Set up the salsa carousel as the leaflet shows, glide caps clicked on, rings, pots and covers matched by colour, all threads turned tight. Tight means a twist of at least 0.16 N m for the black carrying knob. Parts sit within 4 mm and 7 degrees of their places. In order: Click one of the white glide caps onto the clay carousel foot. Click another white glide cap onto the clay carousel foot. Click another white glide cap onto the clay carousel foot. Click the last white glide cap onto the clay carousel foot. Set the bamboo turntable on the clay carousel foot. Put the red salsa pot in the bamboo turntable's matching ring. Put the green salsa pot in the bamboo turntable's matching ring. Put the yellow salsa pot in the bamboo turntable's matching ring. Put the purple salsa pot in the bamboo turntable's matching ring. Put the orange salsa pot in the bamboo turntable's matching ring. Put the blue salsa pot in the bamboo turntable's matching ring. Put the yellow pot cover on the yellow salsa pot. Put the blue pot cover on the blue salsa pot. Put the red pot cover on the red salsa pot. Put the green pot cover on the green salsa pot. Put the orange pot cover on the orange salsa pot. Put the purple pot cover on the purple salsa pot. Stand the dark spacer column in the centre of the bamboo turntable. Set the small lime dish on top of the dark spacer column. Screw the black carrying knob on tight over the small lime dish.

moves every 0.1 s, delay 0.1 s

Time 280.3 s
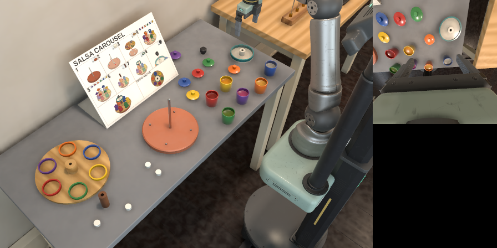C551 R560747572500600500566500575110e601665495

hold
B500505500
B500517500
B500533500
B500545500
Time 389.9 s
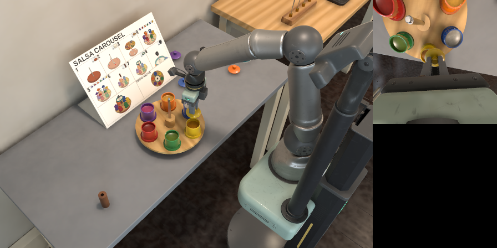C551 R505768474500600500538500593016e574660441

R500500488
hold
R500500500499500500500
hold
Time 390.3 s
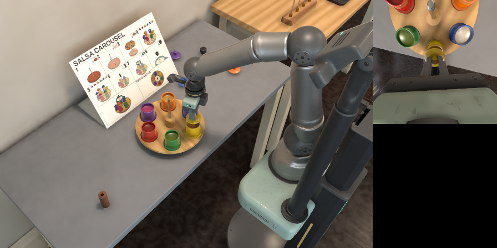C551 R505768471500600500536501593016e575660440

hold
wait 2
R500506500
R500512500
R499515501
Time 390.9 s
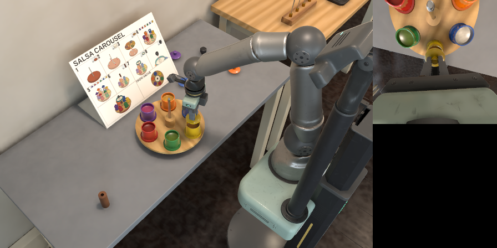C551 R505771471500600499536501593016e573660440

R499514501
R500512500
R501508499
R501504500
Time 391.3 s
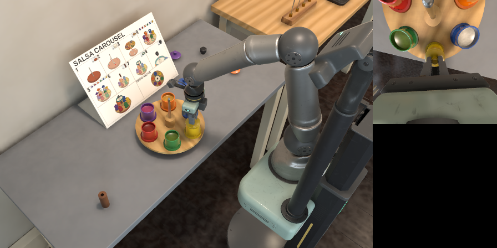C551 R505776471500600499536501593016e570661440

hold
hold
R500501500500500500515
hold
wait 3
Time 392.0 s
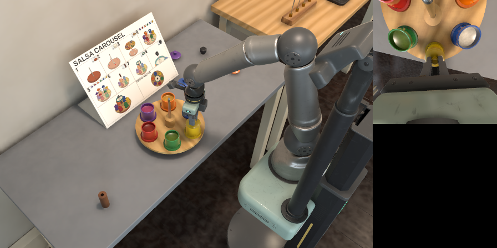C551 R505776471500600500536501593016e570661440

hold
hold
hold
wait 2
R499491500
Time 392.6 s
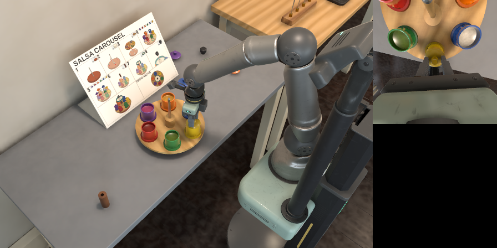C551 R505776471500600499536501593031e570661440

R499482504
R499480518500503500500
R497482534500506500500
R495489545500508500500e483504506
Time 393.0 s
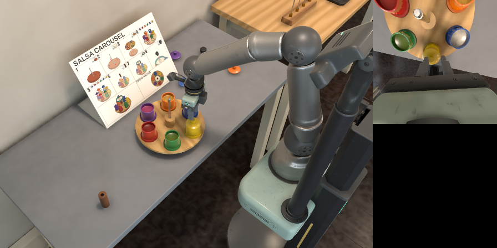C551 R504768479499600500540501592031e571661442

R495496549501509500504
R494504550501509499500
R495510550500509500500
R495515548500509500500
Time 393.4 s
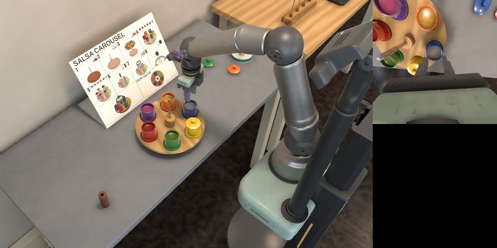C551 R501770503500600499554501584035e559665447

R495518547501509500500
R494519546501508500500
R495520546500508500500
R495520546500508501500
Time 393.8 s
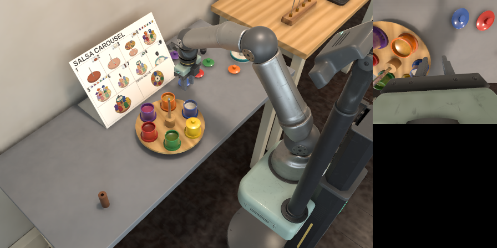C551 R499777521500600500563500578035e546674458

R495520546501508501500
R495519545501508500500
R495518543500508500500
R496515534500507500500
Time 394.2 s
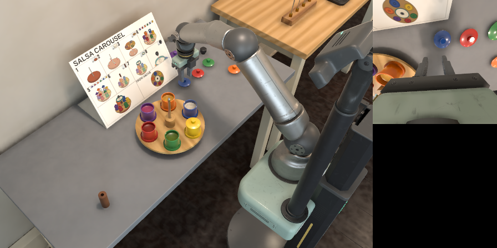C551 R497786541500600499572500569035e537686472

R498510523501504501500
R499504511501502501500
hold
hold
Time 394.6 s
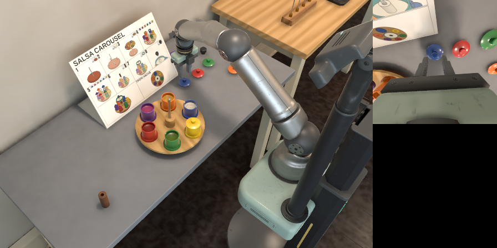C551 R496789548500600500575500566035e535690476

hold
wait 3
R500507500
R500514500e493507501
R500519500e492510502
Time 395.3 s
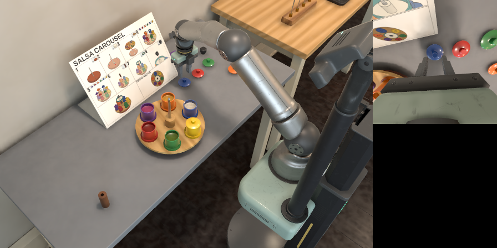C551 R496791548500600500575500566035e534691476

R500520500e494509504
R500516500
R500510500
R500504500
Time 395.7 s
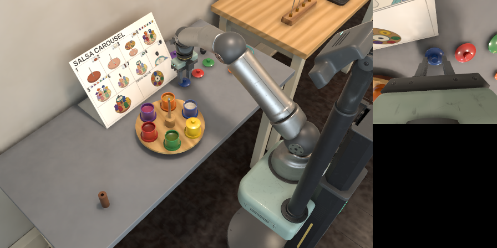C551 R496798547500600500575500566035e532694478

hold
R500500500500500500464
hold
hold
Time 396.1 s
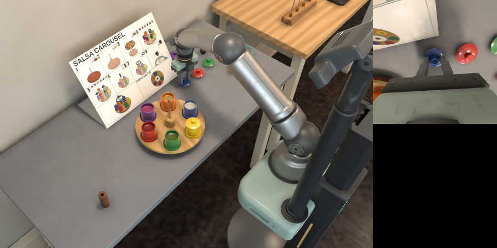C551 R496799547500600500575500566017e532694478

hold
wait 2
R500491499
R500481496
R502472483500497500500
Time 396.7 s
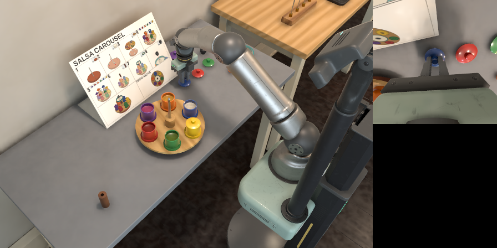C551 R496795547500600500575500566016e533692476

R503469470500495500500
R504468462500494499500
R504470459500494499500
R505471458500494500500
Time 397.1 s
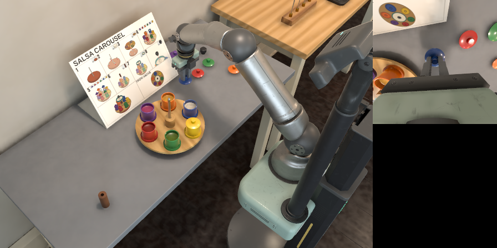C551 R498783534500600501570500572016e541679464

R506472457499493500500
R505476456499492499500
R505479454500492499500
R505485452500493500500
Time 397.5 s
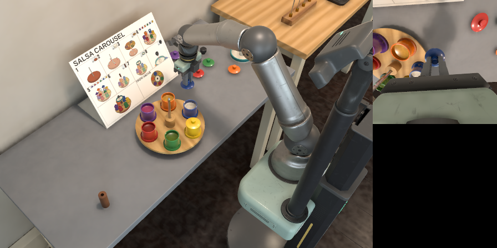C551 R500771514500600501561500579016e553668451

R505492453499494500500
R504497463499495500500
R503500475499496500500
R501501488
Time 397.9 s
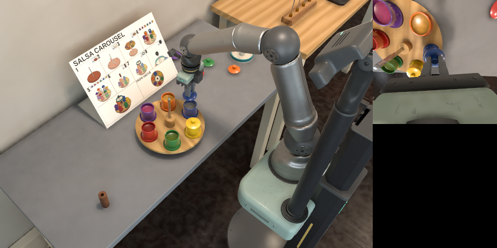C551 R502768496499600500554500584016e563664445

hold
R500500500
hold
hold
hold
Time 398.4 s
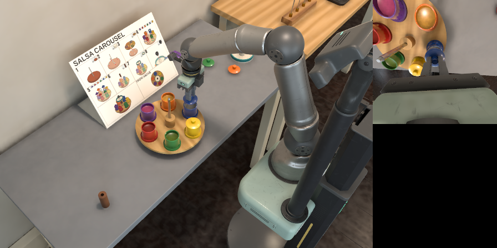C551 R502768495499600500553501585016e563664445

hold
R500506500
R500512499
R500514499
R500513500
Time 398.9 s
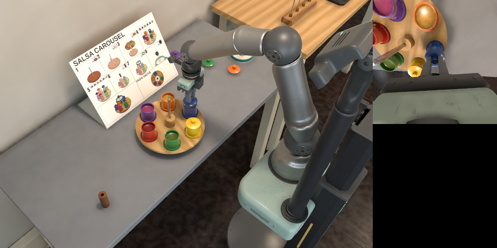C551 R503773494500600500553501585016e561664445

R500511500
R500509500
R500505500
hold
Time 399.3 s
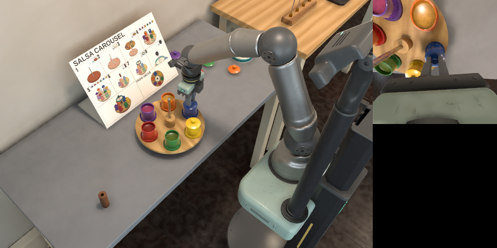C551 R503776494499600500553501584016e559665446

hold
R500501500500500500515
hold
hold
hold
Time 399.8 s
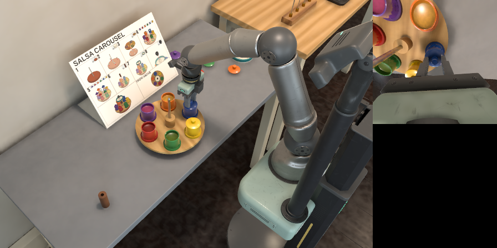C551 R503776494499600500554500584031e559665446

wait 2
R500490500
R500481504
R503479519500503500500
R505482537500507500500
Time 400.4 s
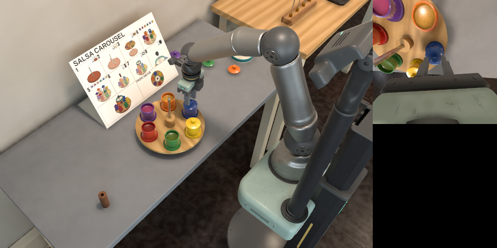C551 R503771496499600500554501584031e561664446

R507490547500508499500e485508512
R507499550500508499504
R506509550500509500500
R508516550501510500500
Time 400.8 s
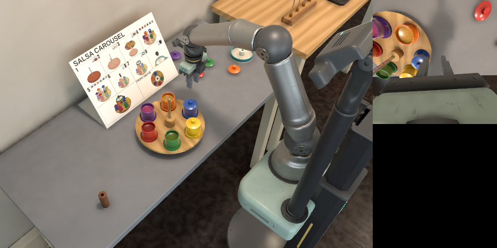C551 R506769519500600499565500576035e553669454

R507520548501509500500
R506522547500508500500
R506523547500508500500
R506523546501509500500
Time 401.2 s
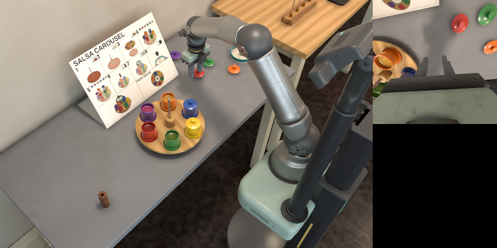C551 R508777538501600499574500567035e543679468

R507522546501509501500
R507521544501508501500
R505517535501506500500
R502511523500504500500
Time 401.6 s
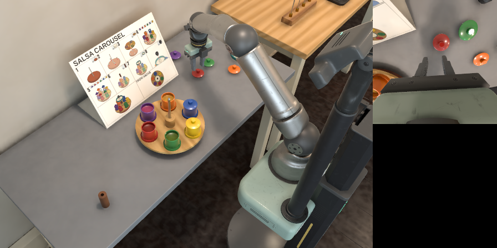C551 R511787558500600500582500557035e539690482

R501505511
hold
hold
hold
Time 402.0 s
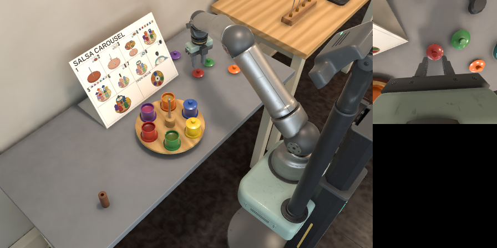C551 R511789562500600500583500555035e539692485

hold
hold
hold
R500506500
R500514500
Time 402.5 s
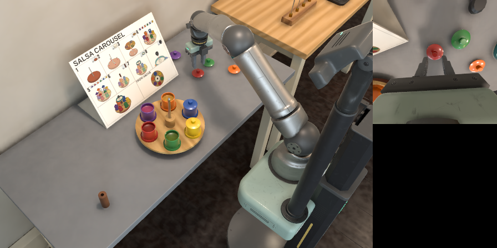C551 R511789562500600500583500555035e538693485

R500519501e493509503
R500520500
R500516500
R500510500
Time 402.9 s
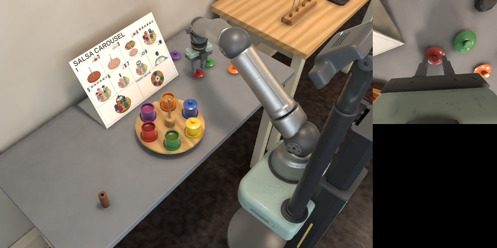C551 R511798562500600500583500555035e536696486

R500504500
hold
hold
R500500500500500500464
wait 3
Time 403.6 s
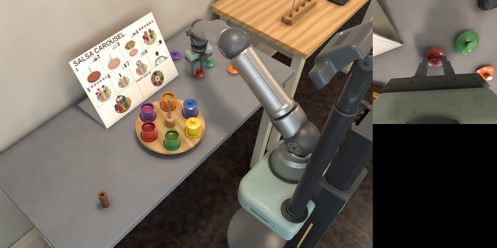C551 R511799562500600500583500555035e536697487

hold
hold
hold
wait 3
R499491499
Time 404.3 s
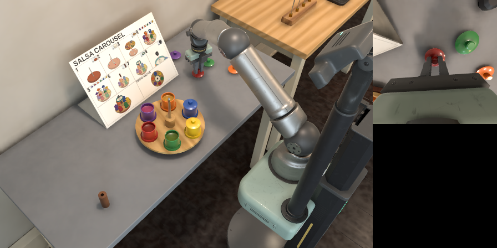C551 R511799562500600500583500555016e536697487

R497481497
R490474487501497500500
R481472476500494500500
R476471469500492500500
